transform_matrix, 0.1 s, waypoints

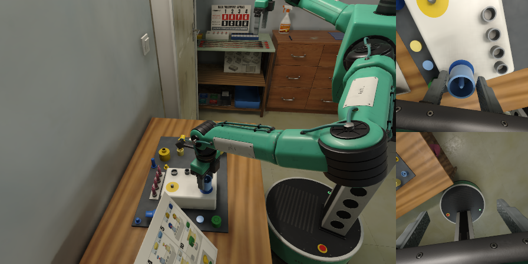R 494 -80 476, 0 0 -100, 0 -100 0, 110. L 442 571 125, 0 0 -100, -11 -99 0, 48. Base. Camera 197 1049 764, 39 -68 -62, -88 -48 -2
right matrix: 1.000 0.000 -0.001 0.494 0.000 -1.000 -0.002 -0.080 -0.001 0.002 -1.000 0.476; gripper: 0.110
left matrix: 0.994 -0.105 0.004 0.442 -0.105 -0.994 -0.004 0.571 0.004 0.004 -1.000 0.125; gripper: 0.048
base: 0.000 0.000 0.000

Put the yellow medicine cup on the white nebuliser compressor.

right matrix: 1.000 0.000 -0.001 0.494 0.000 -1.000 -0.001 -0.080 -0.001 0.001 -1.000 0.476
left matrix: 0.994 -0.112 0.001 0.442 -0.112 -0.994 -0.003 0.572 0.002 0.003 -1.000 0.134
base: 0.000 0.000 -0.001
